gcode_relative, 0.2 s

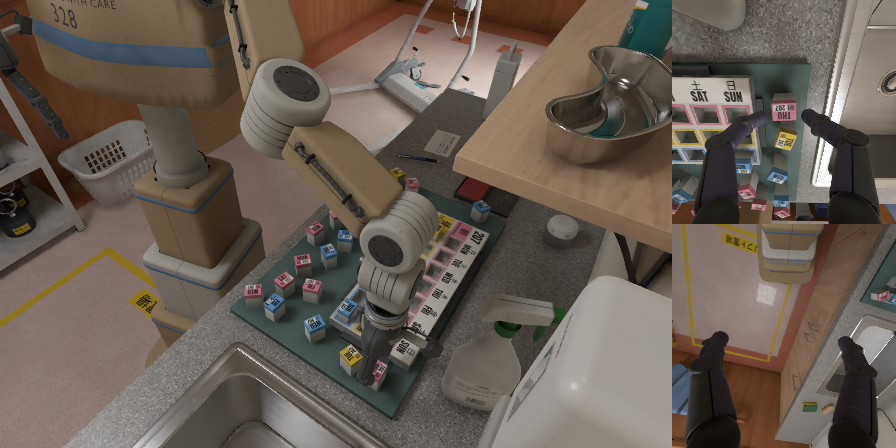R 284 -14 1274, 0 0 -100, 0 100 0, 126, tips 0 -74 146, 0 74 147. L 327 610 987, -1 0 -100, 98 -19 -1, 40, tips 0 29 146, 0 -28 146. Base. Camera 671 660 1640, -67 -25 -70, -35 94 1

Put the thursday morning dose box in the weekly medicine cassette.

T1 G91 G1 X-0.1 Y0.9 Z0.0
T2 G91 G1 X-0.2 Y0.6 Z-0.4 A0.0 B0.0 C0.0 S39.9
